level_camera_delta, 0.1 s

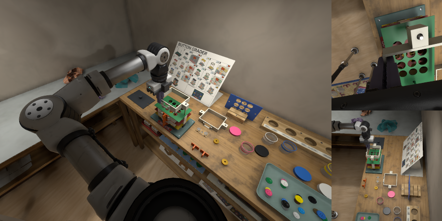R -26 420 459, 0 100 0, 68 0 73, 3. Base. Head 10 47. Camera 593, 0 73 68, 100 0 0

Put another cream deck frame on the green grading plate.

R500536500501500500497 E501500
